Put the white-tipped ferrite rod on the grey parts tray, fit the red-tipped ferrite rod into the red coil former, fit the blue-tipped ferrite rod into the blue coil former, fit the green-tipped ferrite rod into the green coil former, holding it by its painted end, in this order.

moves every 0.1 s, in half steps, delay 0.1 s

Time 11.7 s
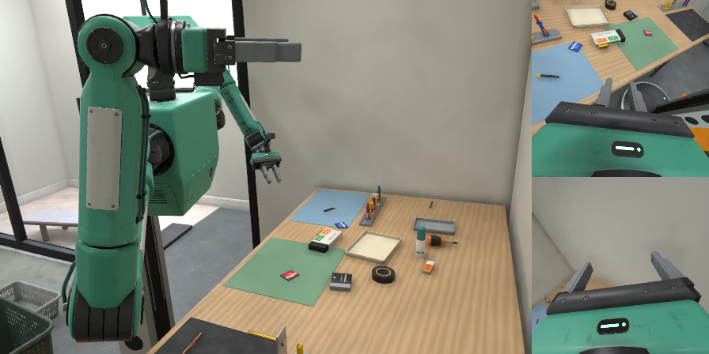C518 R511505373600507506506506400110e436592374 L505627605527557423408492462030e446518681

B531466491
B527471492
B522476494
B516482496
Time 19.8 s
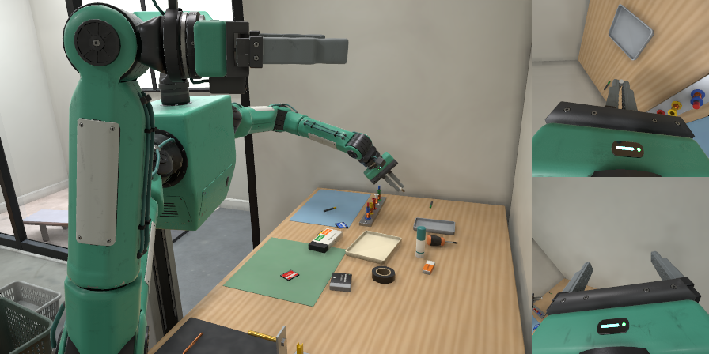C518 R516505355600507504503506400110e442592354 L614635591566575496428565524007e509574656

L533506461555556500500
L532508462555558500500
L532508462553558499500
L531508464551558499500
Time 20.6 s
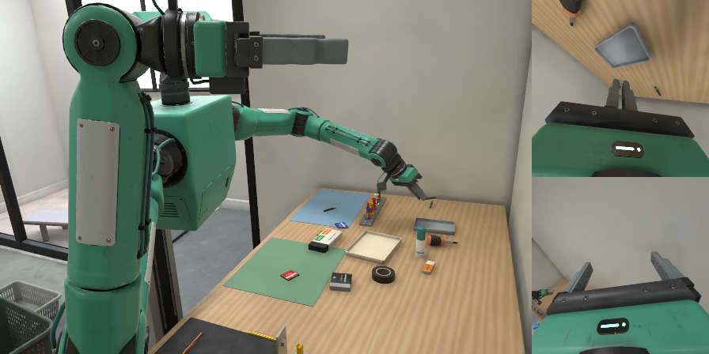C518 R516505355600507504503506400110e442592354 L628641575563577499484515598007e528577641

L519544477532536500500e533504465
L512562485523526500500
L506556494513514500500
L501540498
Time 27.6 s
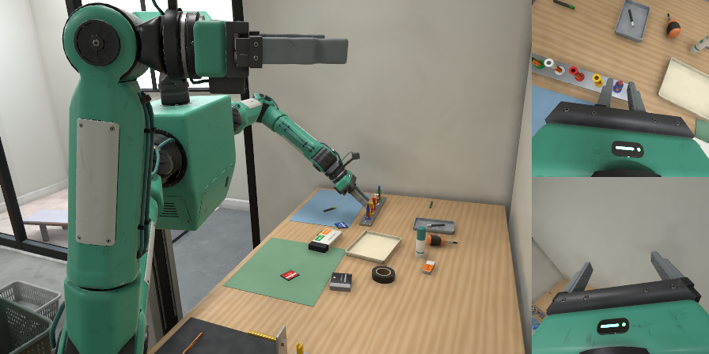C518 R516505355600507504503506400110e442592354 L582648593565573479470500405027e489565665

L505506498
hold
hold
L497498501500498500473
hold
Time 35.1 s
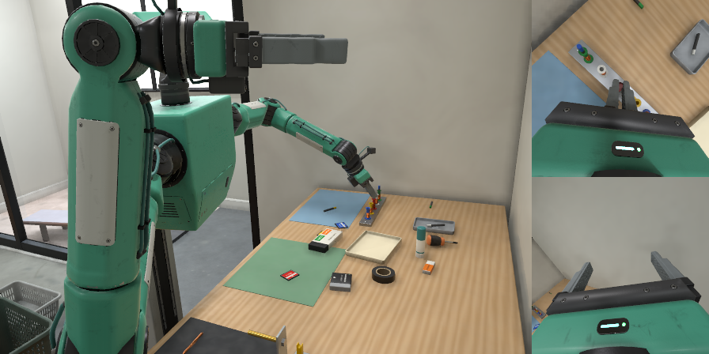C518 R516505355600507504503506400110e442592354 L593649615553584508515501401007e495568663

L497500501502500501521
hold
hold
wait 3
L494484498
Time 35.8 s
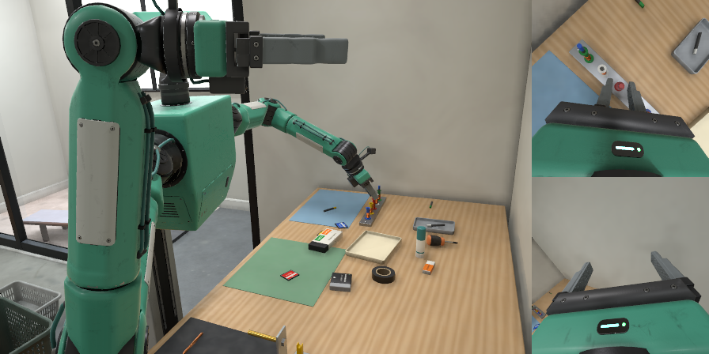C518 R516505355600507504503506400110e442592354 L593649615553585509515502401028e495568663

L488470498
L484460503499498497500
L485458512499496496500
L500472532501492492500
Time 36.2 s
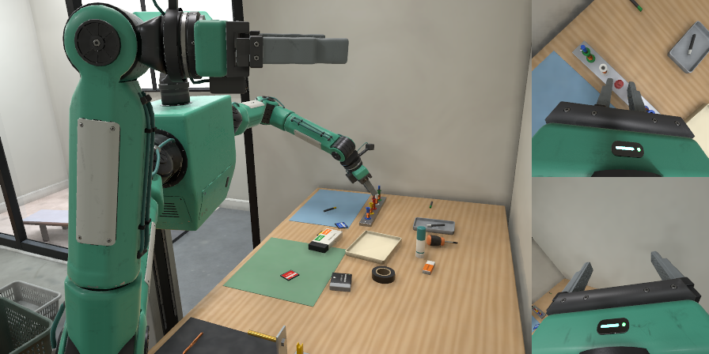C518 R516505355600507504503506400110e442592354 L591642615554584509516501401028e491565665

L518494553503488486500
L532508572504482482500
L536510578505482480500
L527506562503486484500
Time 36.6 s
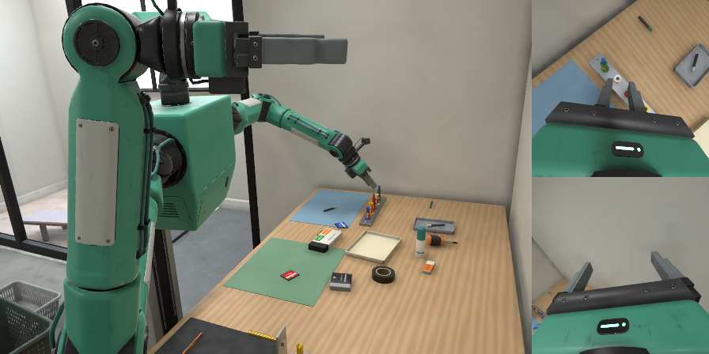C518 R516505355600507504503506400110e442592354 L597642630562576519528501404028e490564665

L515502537503490491500
L505500517502496494500
hold
hold
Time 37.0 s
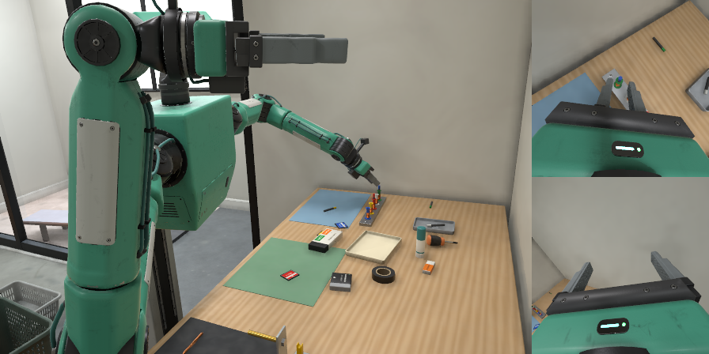C518 R516505355600507504503506400110e442592354 L599642635565573522531501405028e489564665

hold
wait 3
L509512503
L519524507
L523528508
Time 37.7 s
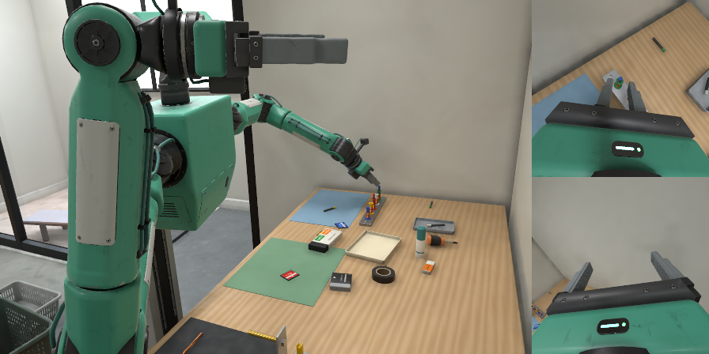C518 R516505355600507504503506400110e442592354 L601645636565573522531501405028e491566664

L518522508
L509510505
hold
hold
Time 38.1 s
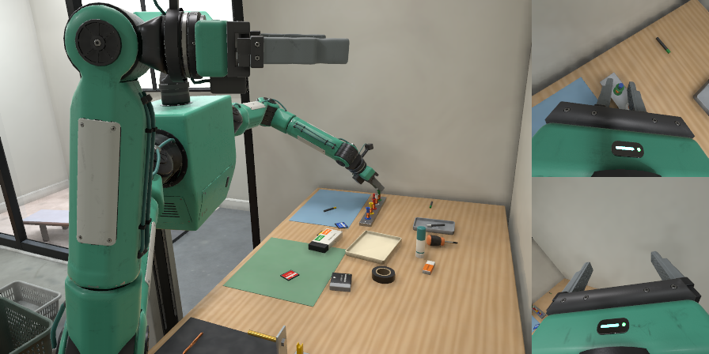C518 R516505355600507504503506400110e442592354 L604648637565573522531501405028e494568664

L498498499500498500472
hold
hold
hold
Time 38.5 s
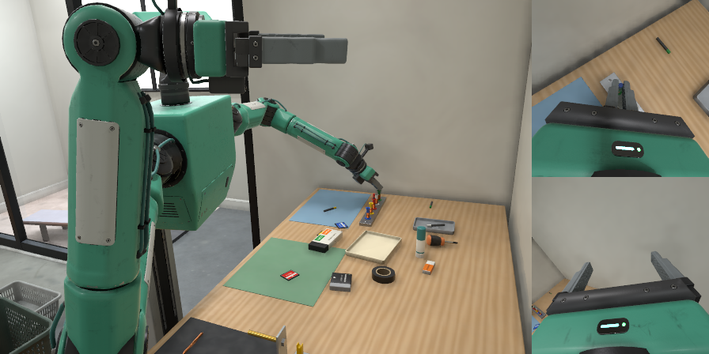C518 R516505355600507504503506400110e442592354 L604648637564573522532501405007e494568663

hold
hold
L500488500
L500474500
L499458502
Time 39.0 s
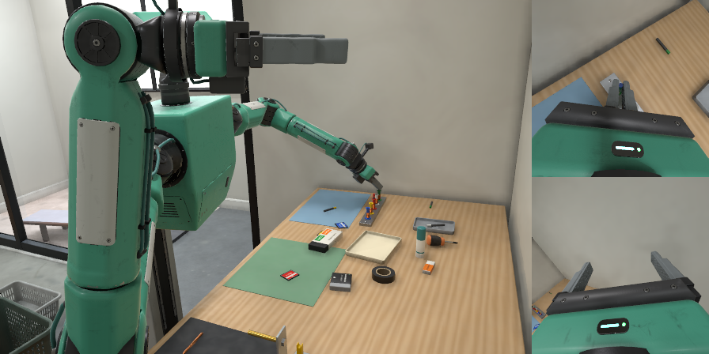C518 R516505355600507504503506400110e442592354 L604645637564573522532501405007e493568664

L497446501
L497440501
L498444499
L498454499
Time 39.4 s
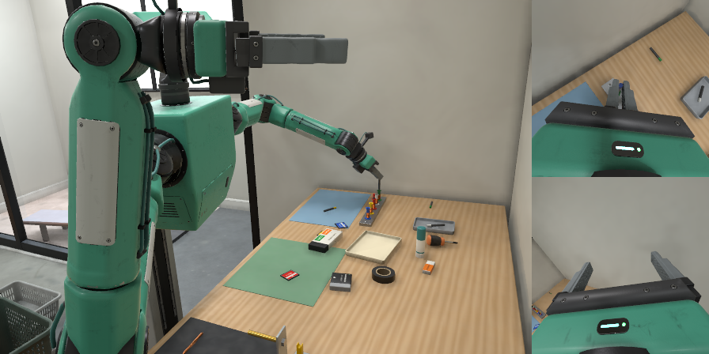C518 R516505355600507504503506400110e442592354 L604633637564573522532501405007e490564665

L497470501
L498484499
hold
hold
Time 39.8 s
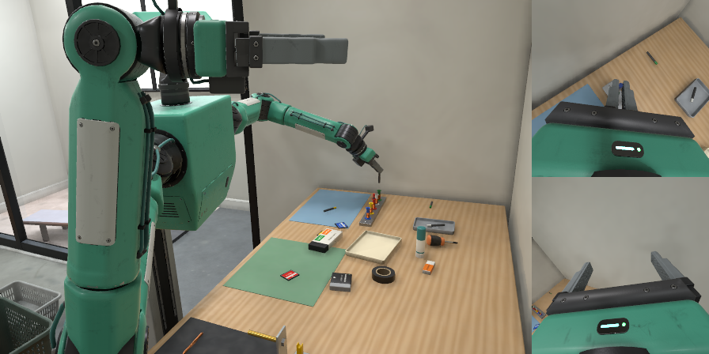C518 R516505355600507504503506400110e442592354 L604630637564573523532501405007e489563665

hold
L494498487501506498500
L485498471501510498500
L472498446500518500500
L460498420500526500500
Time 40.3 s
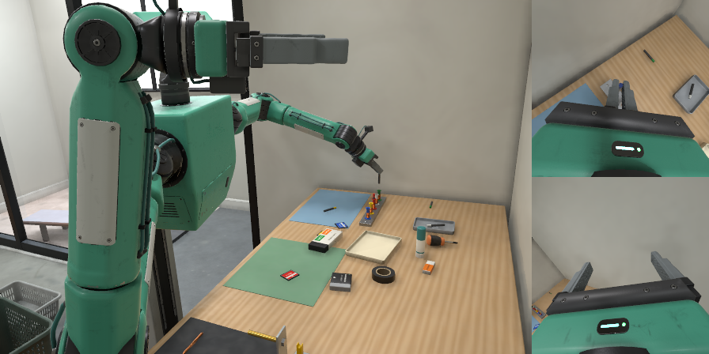C518 R516505355600507504503506400110e442592354 L601630630566573518525501403007e488563666

L449498402500532500500
L444500392500536500500
L444500392501536498500
L448500399501534498500
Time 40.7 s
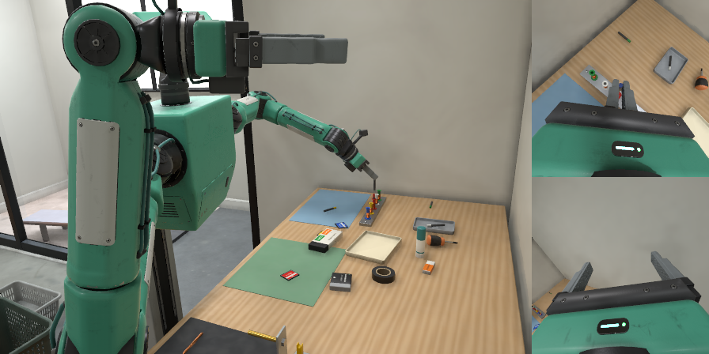C518 R516505355600507504503506400110e442592354 L591630610569572503503501400007e486561666

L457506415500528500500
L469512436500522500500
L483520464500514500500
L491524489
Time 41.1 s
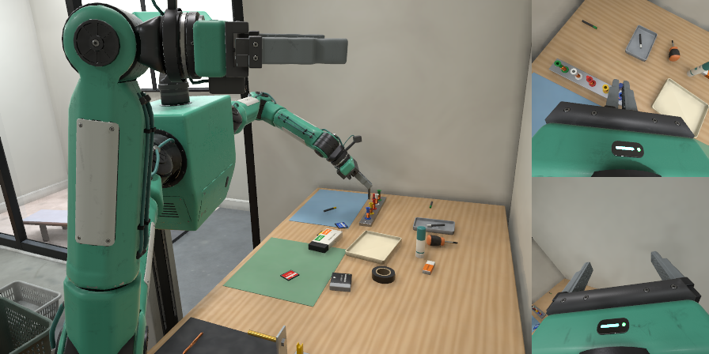C518 R516505355600507504503506400110e442592354 L583632594569572490484502401007e488563666

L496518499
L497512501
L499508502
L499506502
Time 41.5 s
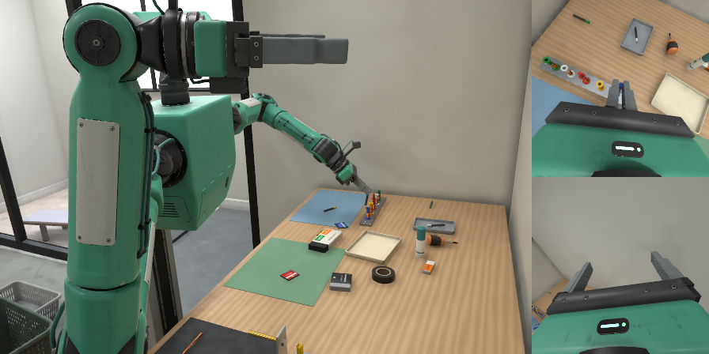C518 R516505355600507504503506400110e442592354 L583636593568572489482502402007e489564665

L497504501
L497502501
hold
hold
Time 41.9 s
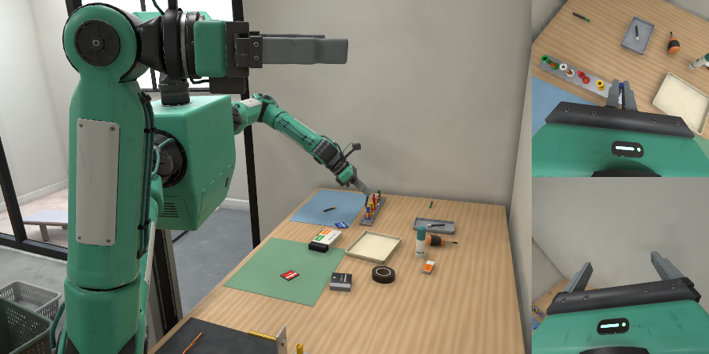C518 R516505355600507504503506400110e442592354 L583638593568572489483502402007e489564665

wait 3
L500498500498500495500
L500498500497500490500
L497498501497500484500
L497496501496500480500
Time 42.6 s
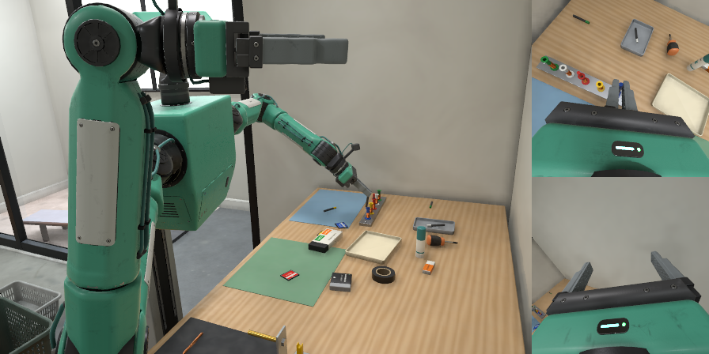C518 R516505355600507504503506400110e442592354 L583637593573567488483501402007e488564666

L497496501496500482500
L498496499496500486500
L498500499
hold
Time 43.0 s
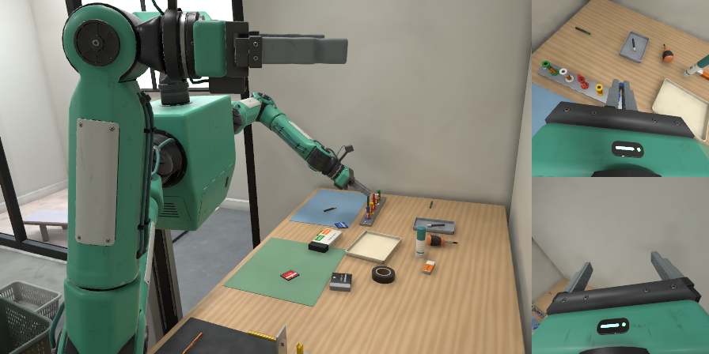C518 R516505355600507504503506400110e442592354 L583637593580559486483501401007e487564666

L497500501
L497500501
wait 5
L498500499
hold
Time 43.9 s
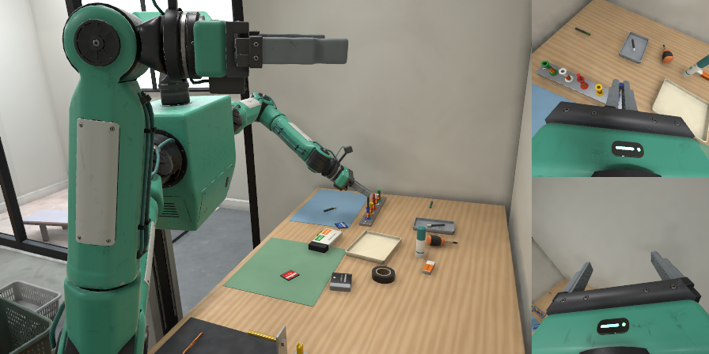C518 R516505355600507504503506400110e442592354 L583638593580559486483501401007e488564666

L497502501
L497504501
L497504501
L499504502
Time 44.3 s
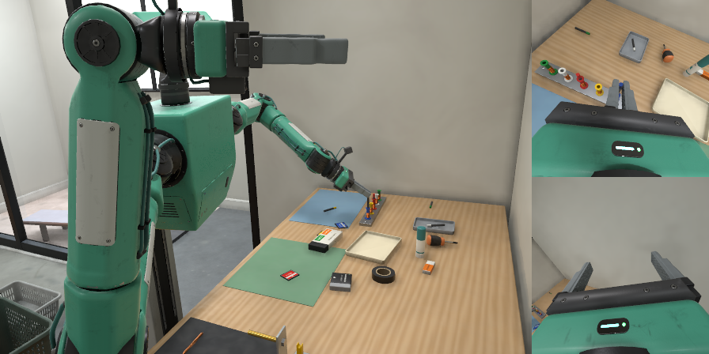C518 R516505355600507504503506400110e442592354 L583638593580559486483501402007e488564666

hold
hold
hold
L497512501
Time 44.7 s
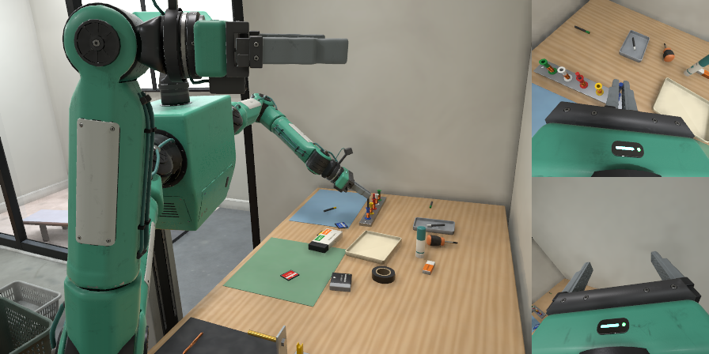C518 R516505355600507504503506400110e442592354 L583639593579559486483501401007e488564666

L497526501
L498534499
L498536499
L497528501
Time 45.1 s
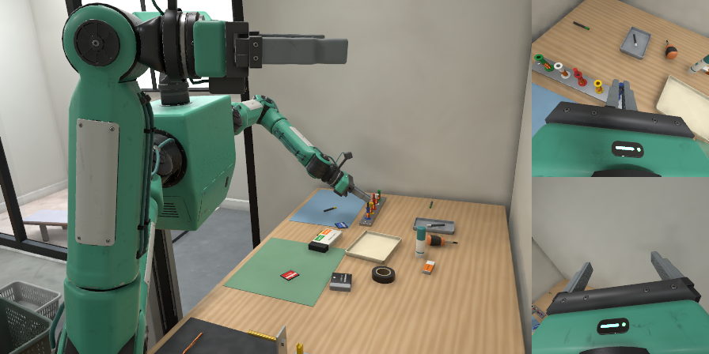C518 R516505355600507504503506400110e442592354 L583645593580559486483501402007e490568665

L497518501
hold
hold
hold
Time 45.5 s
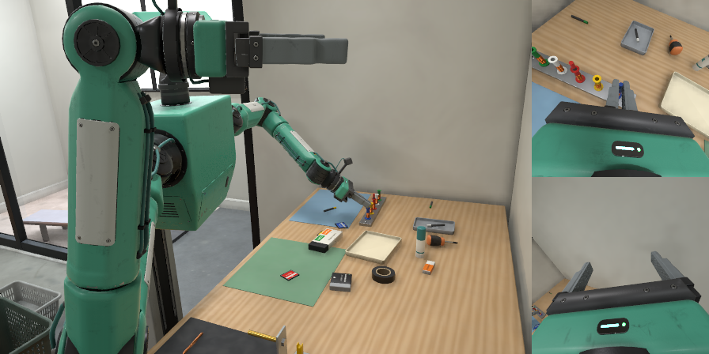C518 R516505355600507504503506400110e442592354 L583648593580559486483501401007e491569665

L498500499500500500521
hold
hold
L499498502
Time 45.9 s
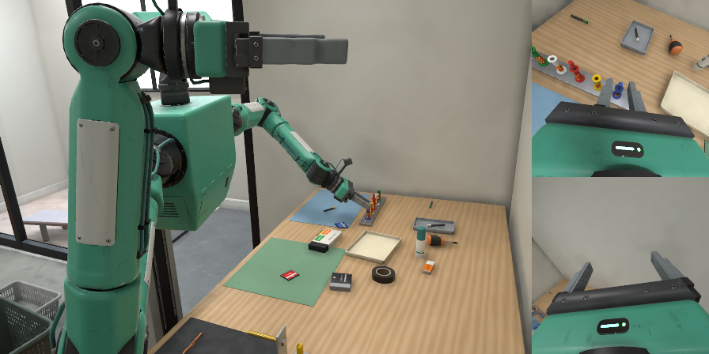C518 R516505355600507504503506400110e442592354 L583649593580559486483501401028e491569665

hold
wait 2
L489488502
L482476504502500501500
L479466505506502500500
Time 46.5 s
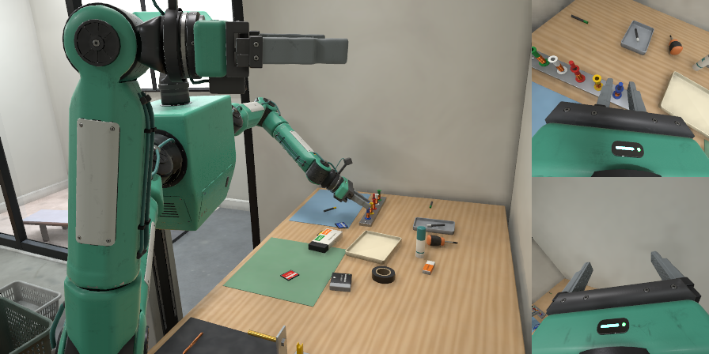C518 R516505355600507504503506400110e442592354 L581646593580559487483501402028e489567665

L482462509513502498500
L501470509522504499500
L523482508530508498500
L543488511545512499500
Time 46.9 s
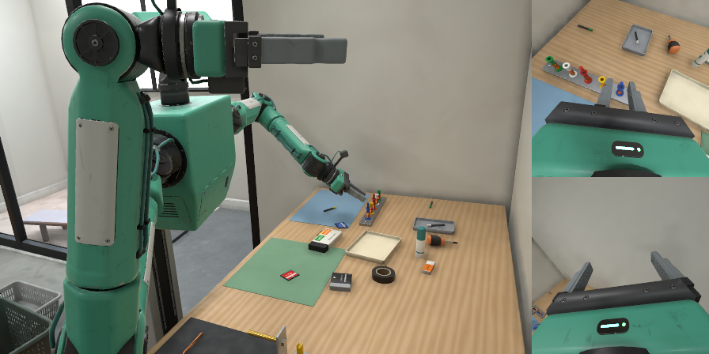C518 R516505355600507504503506400110e442592354 L581640595580560493479517404028e488565666

L556486515559514501500e546532482
L564482516568516506500e559528476
L571480516573518510500e565532470
L569486515573520517500e567532466
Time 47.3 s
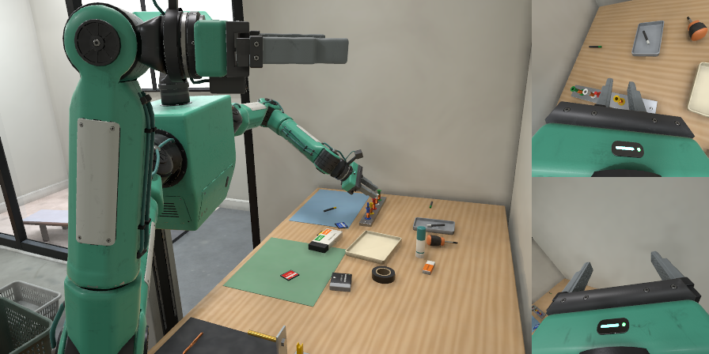C518 R516505355600507504503506400110e442592354 L594637598578562510468554422028e500572661

L568490517571520520500
L570490518569522526500
L569496515569522532500
L567500515566522536500
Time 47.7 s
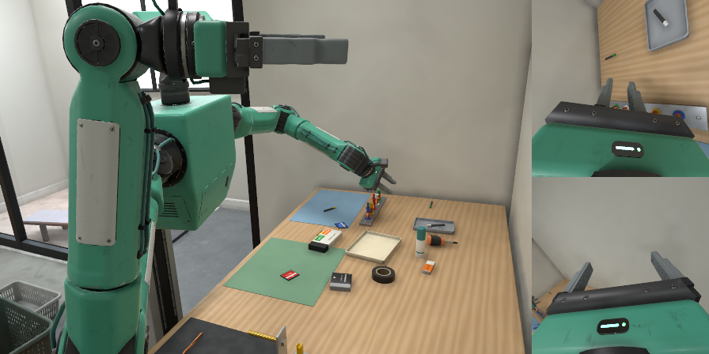C518 R516505355600507504503506400110e442592354 L610635602570564531446577465028e515577651

L567504515563522539500
L568510517559524544500e575500435
L569512515553524548500
L567514515550524551500
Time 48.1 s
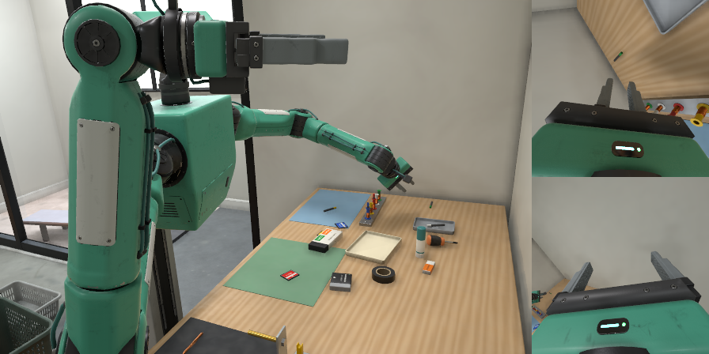C518 R516505355600507503503506400110e442592354 L625637605557565550421561510028e531577638

L563520513545524554500
L561524513539524554500
L555532513532522549500
L541552516521516537500
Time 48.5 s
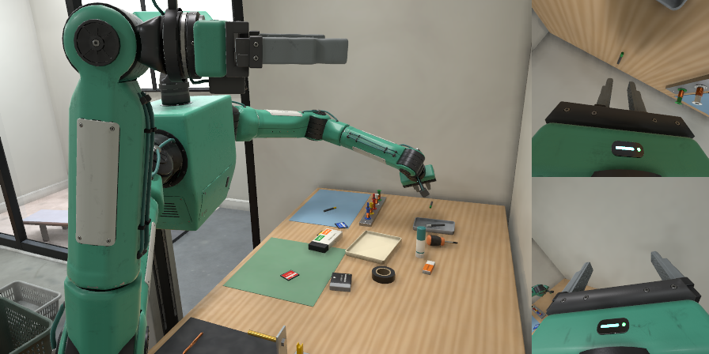C518 R516505355600507503503506400110e442592354 L639642608540567563410518539028e544578620

L528570518513510524500
L514562515
L505542510501502503500
L498522506
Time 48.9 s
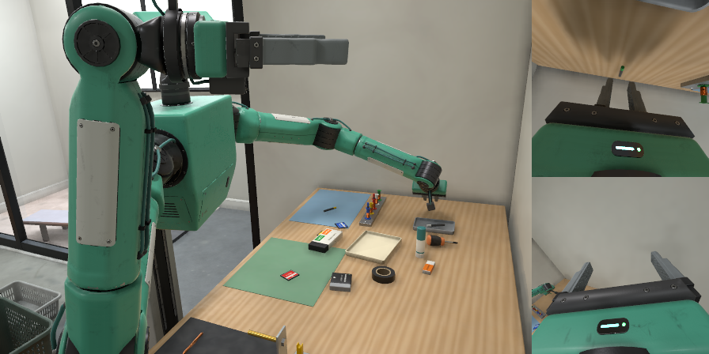C518 R516505355600507504503506400110e442592354 L645655611533567566411500545028e548584610

hold
hold
hold
hold
hold
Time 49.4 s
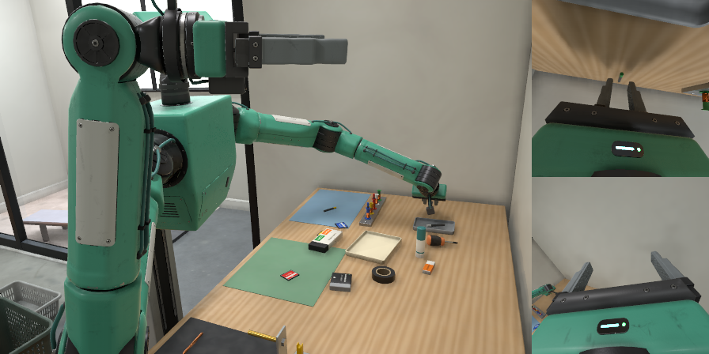C518 R516505355600507504503506400110e442592354 L645656611533567566411500545028e547585610

hold
L497498503
hold
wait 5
L501504509
